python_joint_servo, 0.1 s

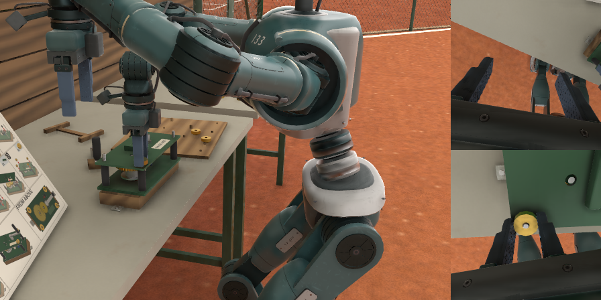R joints 99 3 -101 96 -82 79 92, 374 65 117, 0 0 -100, -2 -100 0, 28. L joints 119 62 -93 100 -72 110 -139, 417 322 317, 0 0 -100, 0 -100 0, 80. Torso joints 343. Base. Camera 120 1163 559, 6 -93 -35, -100 -7 2
right.servo_j([1.725, 0.061, -1.769, 1.674, -1.436, 1.374, 1.609])
right.gripper.move(0.028)
left.servo_j([2.077, 1.078, -1.617, 1.747, -1.250, 1.919, -2.418])
left.gripper.move(0.080)
torso.move(0.343)
base.move(0.000, 0.000, 0.000)

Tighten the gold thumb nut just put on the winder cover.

right.servo_j([1.740, 0.059, -1.784, 1.678, -1.420, 1.357, 2.080])
right.gripper.move(0.019)
left.servo_j([2.077, 1.078, -1.617, 1.749, -1.249, 1.919, -2.417])
